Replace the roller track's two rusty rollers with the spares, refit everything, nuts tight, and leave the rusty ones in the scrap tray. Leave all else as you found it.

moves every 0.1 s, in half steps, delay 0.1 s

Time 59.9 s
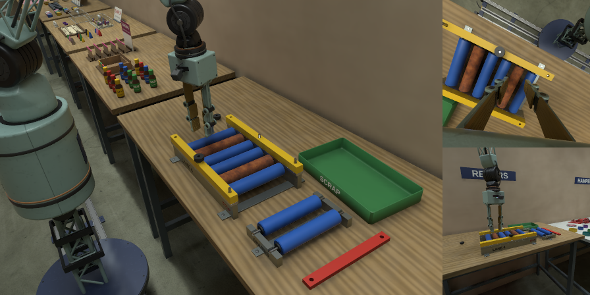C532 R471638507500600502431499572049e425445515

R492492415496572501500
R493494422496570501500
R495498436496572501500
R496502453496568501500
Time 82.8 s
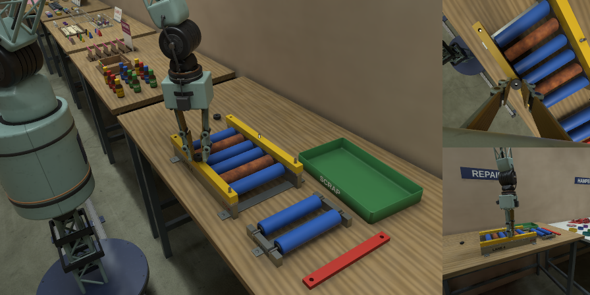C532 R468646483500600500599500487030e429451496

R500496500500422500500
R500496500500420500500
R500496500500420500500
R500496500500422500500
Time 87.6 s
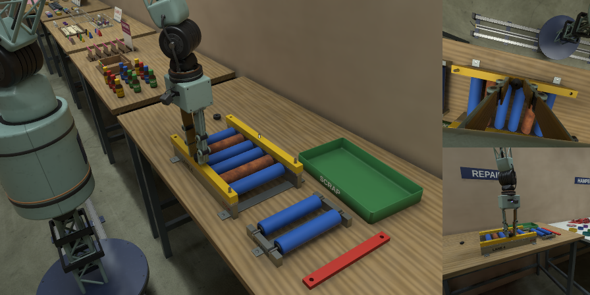C532 R468646484500600500450500587043e428451496

R500502500500580500500
R500502500500570500460
R500500500500540500460
R500498500500504500460
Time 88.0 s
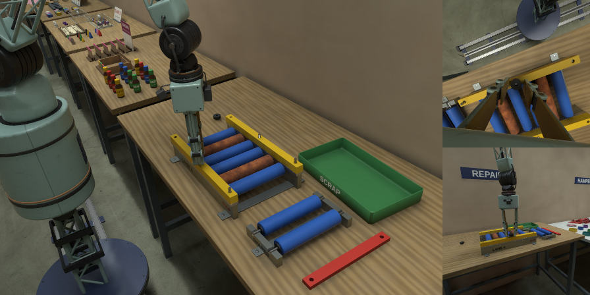C532 R468646484500600500502500600043e429451496

R500500500500462500500
R500500500500432500468
R500500500500422500500
R500500500500420500500
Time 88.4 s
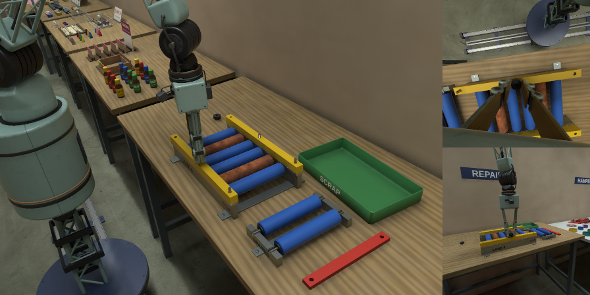C532 R468646484500600500470500595029e428451496

R500500500500420500500
R500500500500420500500
R500500500500420500500
R500500500500420500500
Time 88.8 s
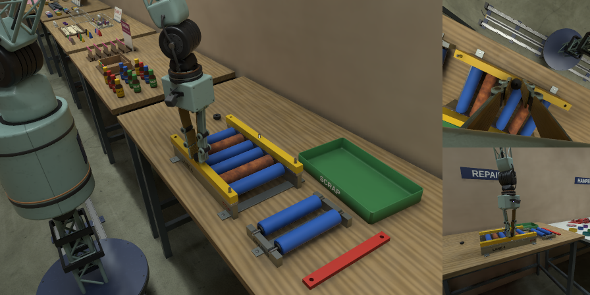C532 R468646484500600500420500560028e428451496

R500500500500420500500
R500498500500422500500
R500498500500422500500
R500498500500420500500
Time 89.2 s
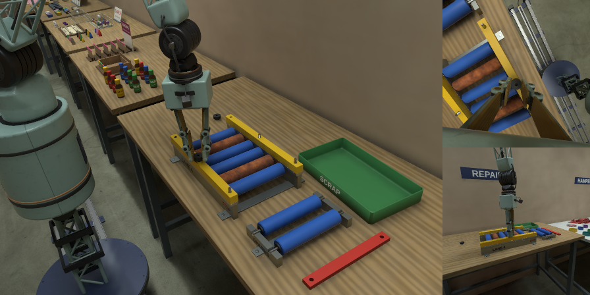C532 R468646484500600500400500496028e428451496

R500498500500420500500
R500498500500422500500
R500498500500422500500
R500498500500420500500
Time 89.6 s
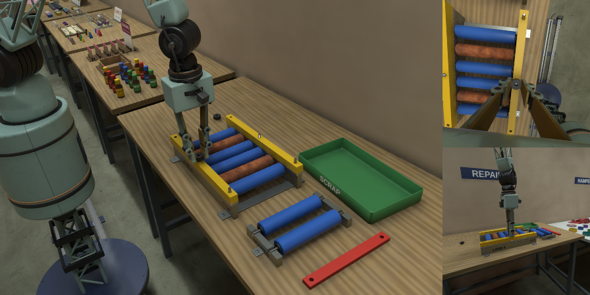C532 R468646484500600500416500446028e428451496

R500498500500420500500
R500498500500422500500
R500498500500422500500
R500498500500420500500
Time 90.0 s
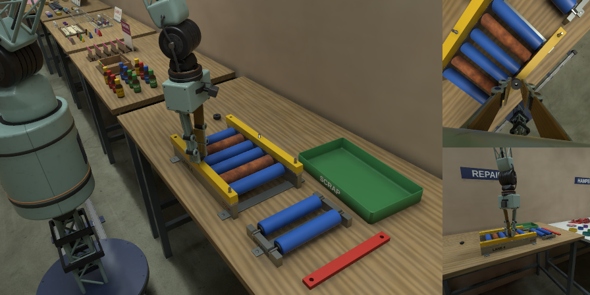C532 R468646484500600500462500408028e428451496

R500498500500420500500
R500498500500420500500
R500498500500422500500
R500498500500422500500
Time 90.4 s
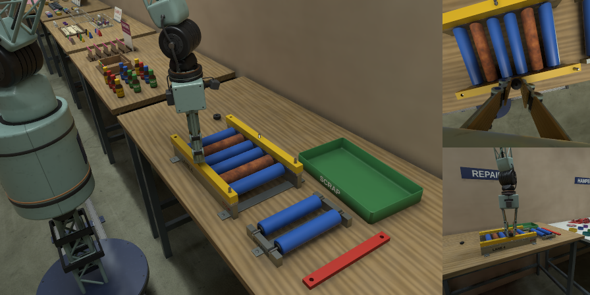C532 R468646483500600500522500402028e428451496

R500498500500420500500
R500496500500420500500
R500496500500422500500
R500496500500422500500
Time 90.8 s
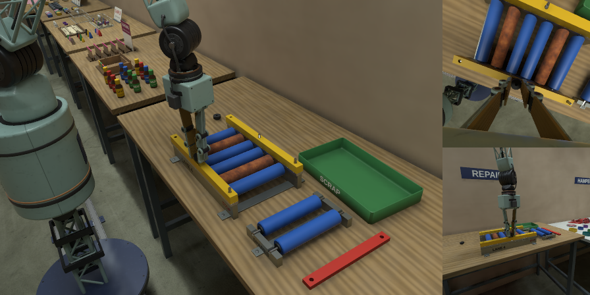C532 R468646483500600500574500432028e428451496

R500496500500420500500
R500496502500420500500
R500496502500420500500
R500496500500420500500
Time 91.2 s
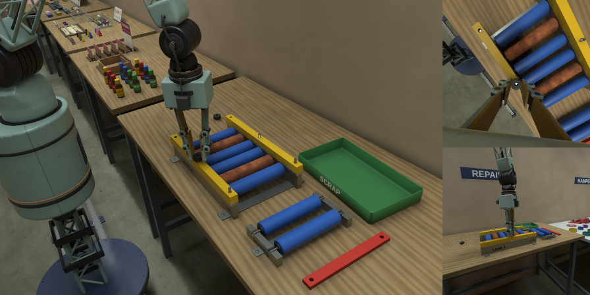C532 R468646483500600500599500487028e428451496

R500496500500422500500
R500496500500422500500
R500496502500420500500
R500496502500420500500
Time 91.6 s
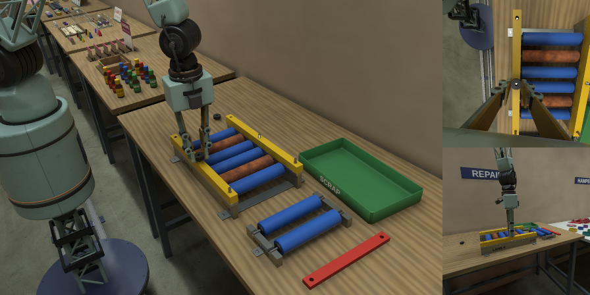C532 R468646483500600500589500546028e428451496

R500496500500420500500
R500496500500436500500
R500496500500468500500
hold
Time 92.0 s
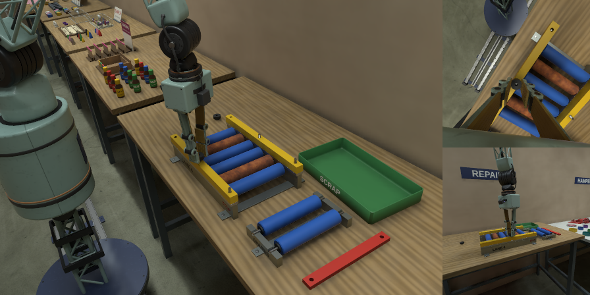C532 R468646483500600500555500584028e428451497

hold
R500496500500504500514
R500496500500510500500
R500496500500538500500
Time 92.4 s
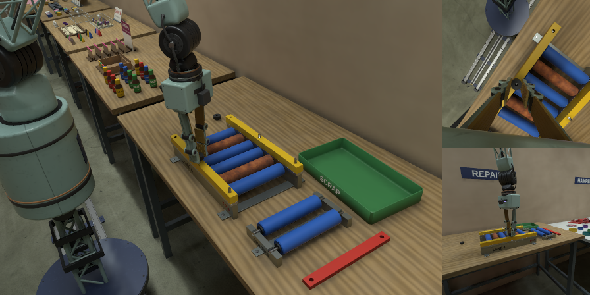C532 R468646483500600500555500583029e428451496

R500498500500566500500
R500500500500578500500
R500502502500580500500
R500500502500582500500
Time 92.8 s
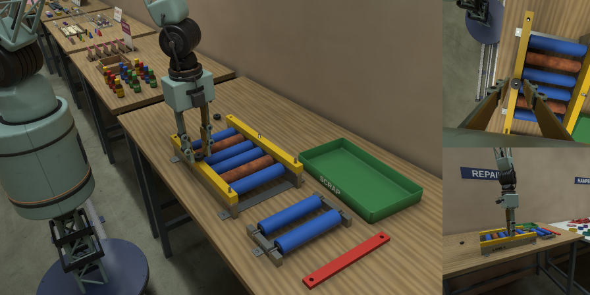C532 R468645484500600500588500547043e428451497

R500502500500582500500
R500500500500580500500
R500500500500580500500
R500500500500580500500
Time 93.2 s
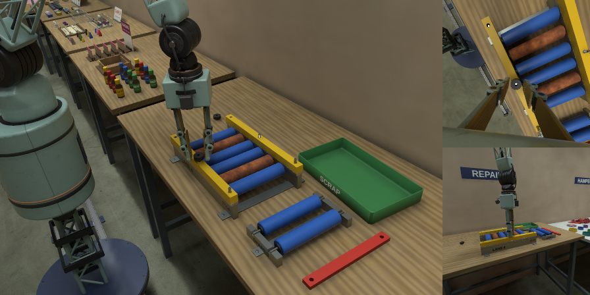C532 R468646484500600500599500487043e428451497

R500502500500582500500
R500500500500580500500
R500500500500580500500
R500500500500580500500
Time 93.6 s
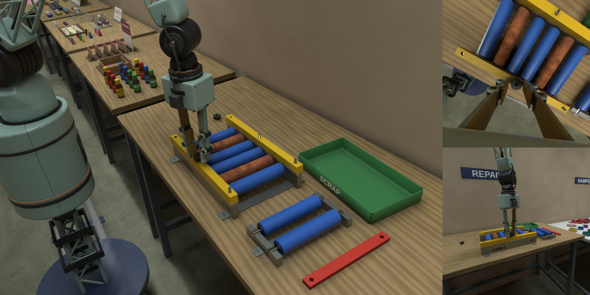C532 R468646484500600500573500432043e428451497

R500502500500580500500
R500500500500580500500
R500500500500580500500
R500500500500580500500
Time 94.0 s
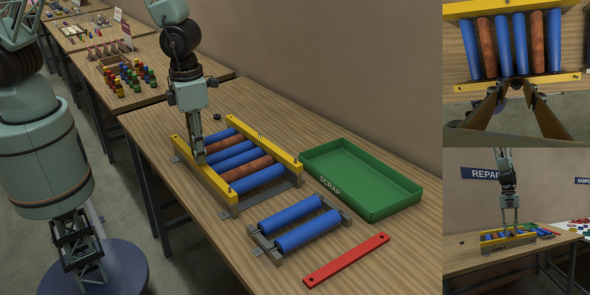C532 R468646484500600500520500402043e428451497

R500502500500580500500
R500500500500582500500
R500500500500576500460
R500500500500548500460
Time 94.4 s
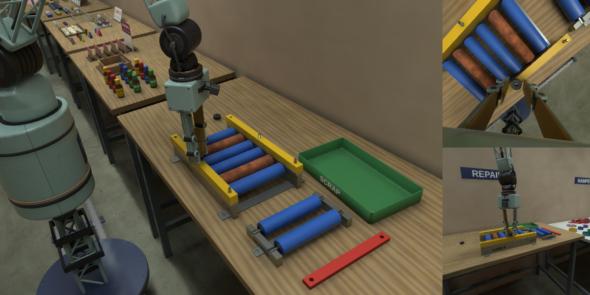C532 R468646484500600500459500409043e428451497

R500500500500512500460
R500500500500470500500
R500500500500438500469
R500500500500422500500
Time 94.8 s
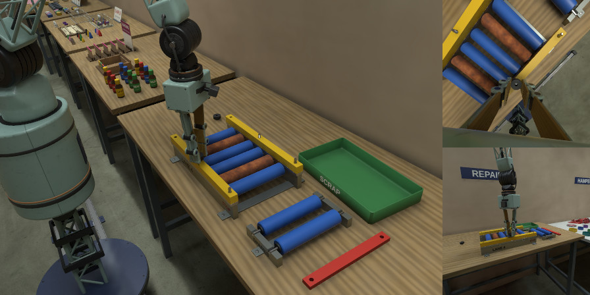C532 R468646484500600500461500408029e428451497

R500498500500420500500
R500498500500420500500
R500498500500420500500
R500498500500422500500
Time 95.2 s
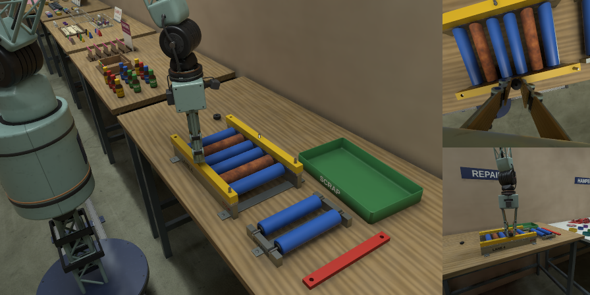C532 R468646484500600500521500402028e428451497

R500498500500422500500
R500498500500422500500
R500498500502422500500
R500498500502420500500
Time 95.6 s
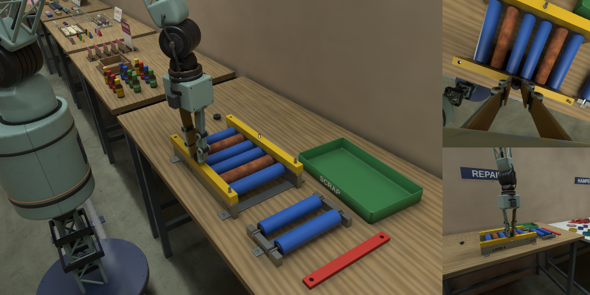C532 R468646484500600500573500431028e428451497

R500496500500422500500
R500496500500422500500
R500496500500422500500
R500496500500422500500
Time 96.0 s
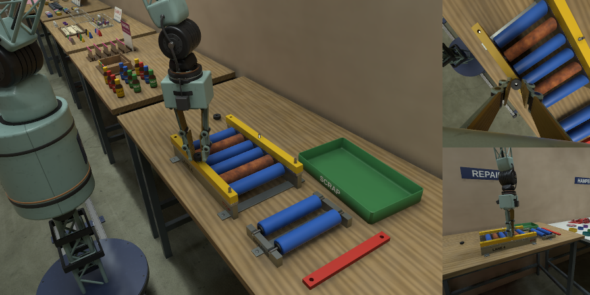C532 R468646483500600500599500485028e428451496

R500496500500420500500
R500496500500420500500
R500496502500422500500
R500500500500422500500
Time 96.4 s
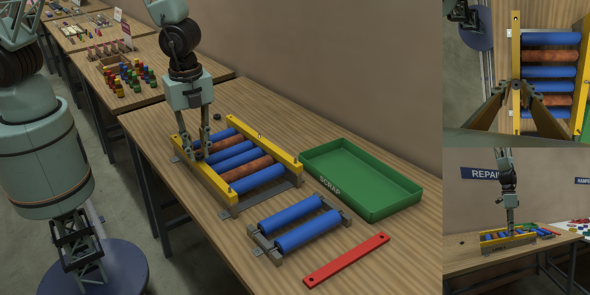C532 R468645484500600500590500544028e428451496

R500500500500422500500
R500500500500432500500
R500500500500462500500
hold
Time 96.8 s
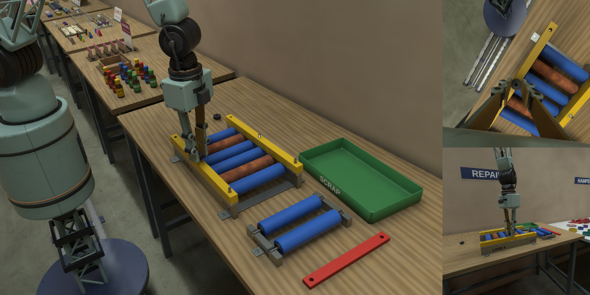C532 R468645484500600500555500583028e428451497

hold
R500486500
R501474504500504500500
R505470527500522498500
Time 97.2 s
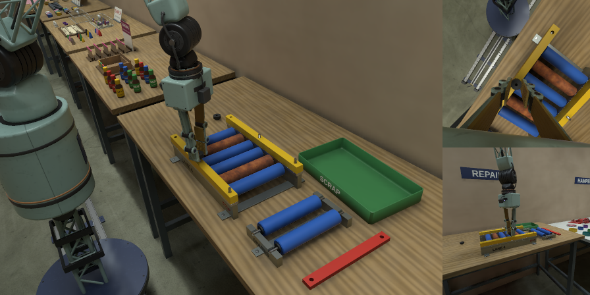C532 R468643484500600500554500584028e427450497

R508474556500542500500
R513480586500548502500
R517490602500550500500
R518496609502550500500
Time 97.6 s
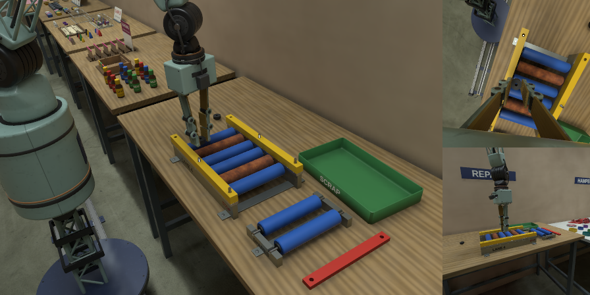C532 R471638498500600499577501564028e424446506

R517500611504552499500
R517504611504552499500
R519506611504550499500
R519508611504550499500
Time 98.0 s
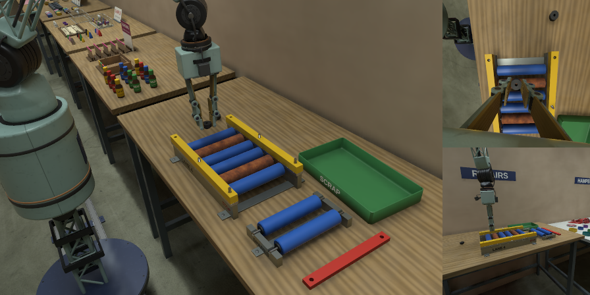C532 R475639521500600498596501529028e427446523

R517512611506552499500
R518516609506552499500
R518520609504552499500
R518524607504550499500
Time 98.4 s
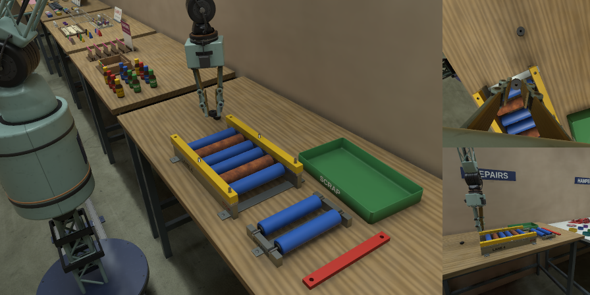C532 R479641545500600498600500490028e430449539

R515530600504550499500
R512538579506552499500
R508546556506548499500
R505554527504530499500
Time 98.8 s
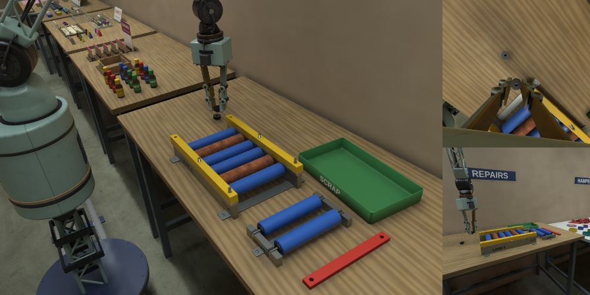C532 R482648565499600498588500453028e435455553

R501558506
R500562498
R500560498
R500550500
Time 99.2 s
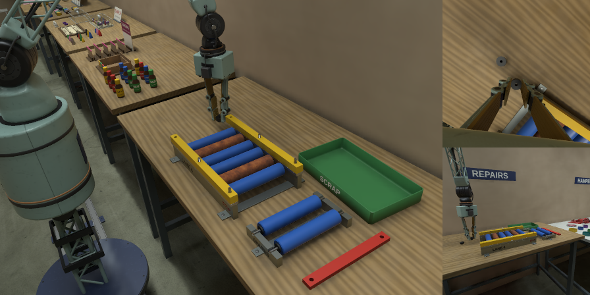C532 R482661567499600500584500446028e444464557

R500536500
R500518500
hold
hold
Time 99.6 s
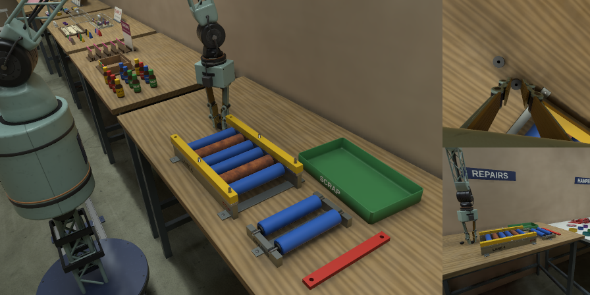C532 R482668567500600500584500446029e449470558

hold
R500500500500500500514
hold
hold
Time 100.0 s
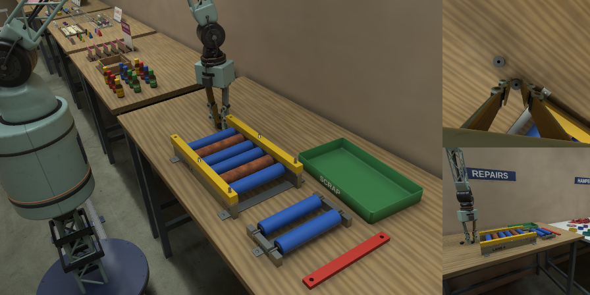C532 R482668567500600500584500446034e449470558

hold
hold
hold
R500482500
R500462500
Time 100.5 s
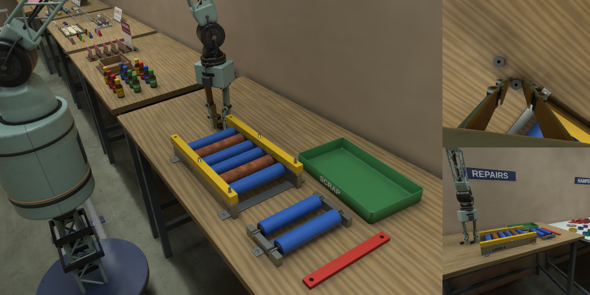C532 R482667567500600500584500446043e449470558

R498448500
R500446500
R502446500
R499446496500504502500
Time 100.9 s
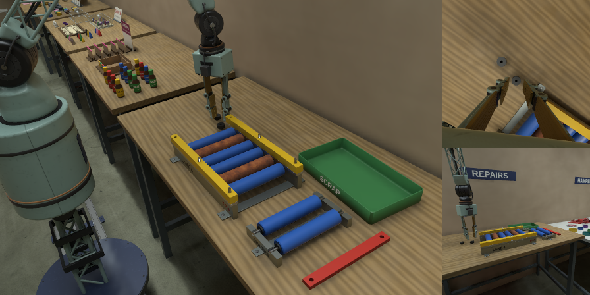C532 R482656567500600500584500446043e442462557

R497448481500528502500
R495450460500554500500
R490458431500566500500
R486468408500568500500
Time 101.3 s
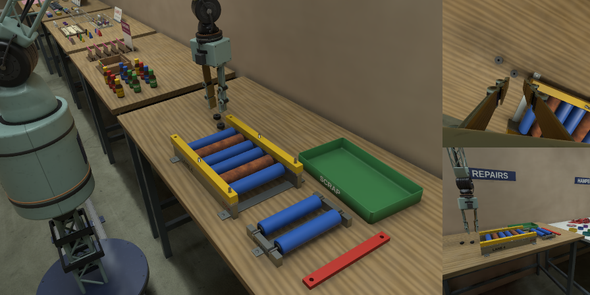C532 R481645561501600500566500425043e434454552

R483478398500566502500
R484484396500566502500
R484490396498566502500
R482492393498566502500
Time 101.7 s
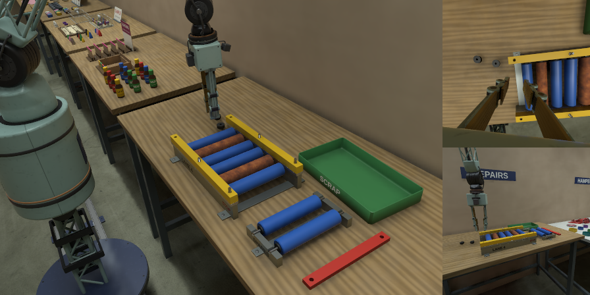C532 R478640539501600501521501402043e429448536

R482496393498566502500
R482498393496566501500
R482500393496566501500
R482502391495566503500
